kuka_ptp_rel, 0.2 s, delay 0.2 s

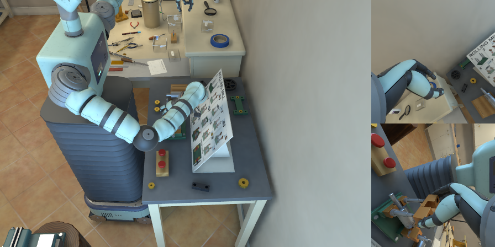R joints 58 31 -55 86 149 -125 -89, 366 -45 192, -6 42 -91, -99 -14 -1, 71, tips 12 1 105, 18 84 106, 4 83 106. L joints 81 96 -44 124 122 -107 95, 403 309 497, -1 0 -100, -99 -17 1, 17, tips 13 -19 105, 13 -60 105, 5 -36 62. Torso joints 339. Base. Camera 466 -918 1113, -3 66 -75, 100 5 0

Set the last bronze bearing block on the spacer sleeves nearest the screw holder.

R: PTP_REL {A1 -2.07, A2 -1.52, A3 1.49, A4 -1.25, A5 -1.97, A6 -1.59, A7 -0.38}
R: GRIP(55.6)
L: PTP_REL {A1 -0.12, A2 0.05, A3 0.01, A4 -0.03, A5 -0.09, A6 0.14, A7 -0.14}
L: GRIP(17.0)
